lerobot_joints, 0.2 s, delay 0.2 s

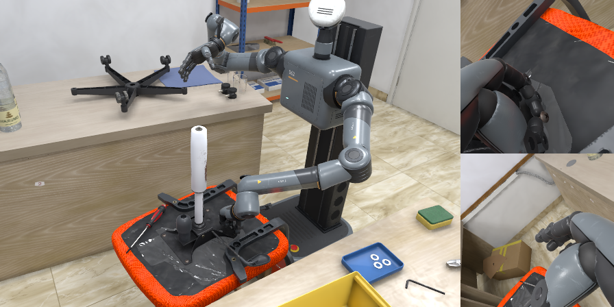R joints 36 66 6 127 -114 83 -62, 512 -141 1109, 48 77 -42, 74 -62 -27, 96, tips 17 -13 122, 29 106 124, 6 107 125, -18 107 121. L joints 46 57 -65 88 106 -52 -67, 540 182 614, 1 1 -100, 0 100 1, 0, tips 18 -37 107, 24 -53 109, 6 -44 71, -13 -40 62. Torso joints 509. Camera 1092 1025 1584, -45 -71 -54, -86 51 3
{"right_j1.pos": 36.3, "right_j2.pos": 66.0, "right_j3.pos": 6.2, "right_j4.pos": 127.4, "right_j5.pos": -114.1, "right_j6.pos": 83.5, "right_j7.pos": -61.8, "right_grip.pos": 100, "right_thumb_x.pos": 16.8, "right_thumb_y.pos": -12.7, "right_thumb_z.pos": 121.9, "right_index_x.pos": 29.1, "right_index_y.pos": 105.9, "right_index_z.pos": 123.5, "right_middle_x.pos": 5.6, "right_middle_y.pos": 107.0, "right_middle_z.pos": 124.6, "right_ring_x.pos": -18.0, "right_ring_y.pos": 106.8, "right_ring_z.pos": 121.1, "left_j1.pos": 46.5, "left_j2.pos": 56.9, "left_j3.pos": -65.3, "left_j4.pos": 88.1, "left_j5.pos": 105.9, "left_j6.pos": -51.6, "left_j7.pos": -66.8, "left_grip.pos": 0, "left_thumb_x.pos": 17.6, "left_thumb_y.pos": -37.2, "left_thumb_z.pos": 106.9, "left_index_x.pos": 24.4, "left_index_y.pos": -52.7, "left_index_z.pos": 109.0, "left_middle_x.pos": 5.6, "left_middle_y.pos": -44.0, "left_middle_z.pos": 70.6, "left_ring_x.pos": -13.2, "left_ring_y.pos": -40.4, "left_ring_z.pos": 62.3, "t1.pos": 509.2}

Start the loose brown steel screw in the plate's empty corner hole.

{"right_j1.pos": 36.4, "right_j2.pos": 65.9, "right_j3.pos": 6.1, "right_j4.pos": 127.3, "right_j5.pos": -114.2, "right_j6.pos": 83.5, "right_j7.pos": -61.9, "right_grip.pos": 100, "right_thumb_x.pos": 16.8, "right_thumb_y.pos": -12.7, "right_thumb_z.pos": 121.9, "right_index_x.pos": 29.1, "right_index_y.pos": 105.9, "right_index_z.pos": 123.5, "right_middle_x.pos": 5.6, "right_middle_y.pos": 107.0, "right_middle_z.pos": 124.6, "right_ring_x.pos": -18.0, "right_ring_y.pos": 106.8, "right_ring_z.pos": 121.1, "left_j1.pos": 46.4, "left_j2.pos": 56.8, "left_j3.pos": -65.3, "left_j4.pos": 87.9, "left_j5.pos": 105.9, "left_j6.pos": -51.7, "left_j7.pos": -67.0, "left_grip.pos": 0, "left_thumb_x.pos": 18.5, "left_thumb_y.pos": -40.9, "left_thumb_z.pos": 105.8, "left_index_x.pos": 24.4, "left_index_y.pos": -49.4, "left_index_z.pos": 106.9, "left_middle_x.pos": 5.6, "left_middle_y.pos": -44.0, "left_middle_z.pos": 67.4, "left_ring_x.pos": -13.2, "left_ring_y.pos": -40.8, "left_ring_z.pos": 59.1, "t1.pos": 509.1}
